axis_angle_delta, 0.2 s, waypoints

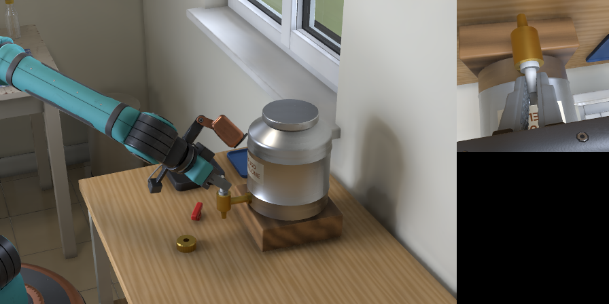R 678 -128 982, 59 40 -70, -57 82 0, 10. Camera 767 -1520 1843, -5 87 -49, 100 5 -1

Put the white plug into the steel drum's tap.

position: 0.0 0.0 -1.5; rotation: -0.33 0.94 0.05 0.8; gripper: 0.0
